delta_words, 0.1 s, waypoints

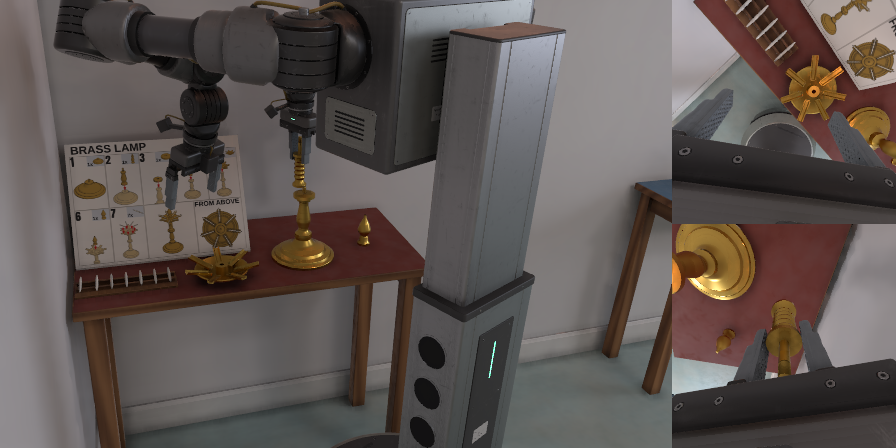R -72 583 1664, 0 100 1, -70 -1 72, 35. L -284 553 1315, -19 97 15, 57 -1 82, 110. Base. Camera 1496, 2 42 91, 100 -4 0

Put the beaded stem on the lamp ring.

R right 6 up 52 near 46 ccw 30 close 35 L up 1 near 1 tipaway 0 B500500500
